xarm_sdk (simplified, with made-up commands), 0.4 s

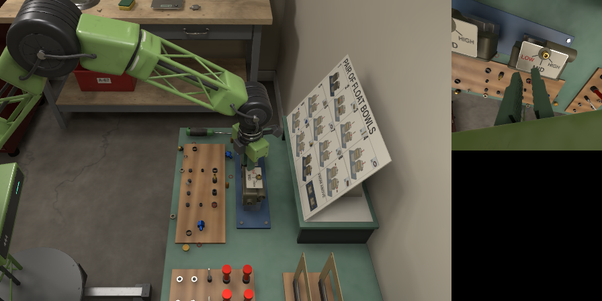R 943 -74 1038, 1 0 -100, 35 -94 0, 16. Base. Camera 740 -722 1866, 14 65 -75, 98 -20 1
arm.set_servo_cartesian([943.5, -73.8, 1038.1, 179.7, -0.4, 20.6])
arm.set_gripper_position(129)
base.move(0.0, 0.0, 0.0)

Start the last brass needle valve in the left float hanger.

arm.set_servo_cartesian([891.3, -28.1, 1010.5, 179.3, -0.8, 53.3])
base.move(0.1, 0.0, 0.0)
